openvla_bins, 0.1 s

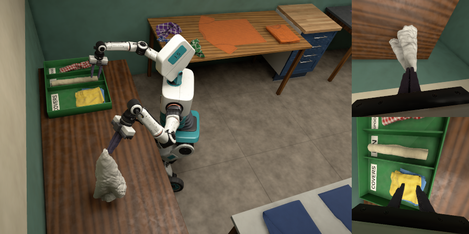R -613 -312 2103, -34 70 62, 87 -1 49, 40. L -322 163 1355, -51 81 29, 61 58 -55, 2. Base. Camera 1606, 12 -66 -74

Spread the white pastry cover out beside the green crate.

128 128 128 128 128 128 79 125 114 136 132 128 129 2 128 128 128
